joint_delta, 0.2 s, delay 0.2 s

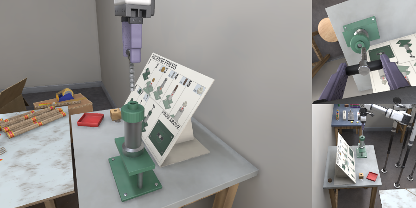R joints -59 109 74 105 -112 -100 -22, 694 25 1117, 0 0 -100, 46 89 0, 55. Torso joints 662. Base. Camera 412 -289 1192, 70 58 -42, 66 -75 5

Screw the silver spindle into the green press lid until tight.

R504495505519501511481490 T499 B500500500
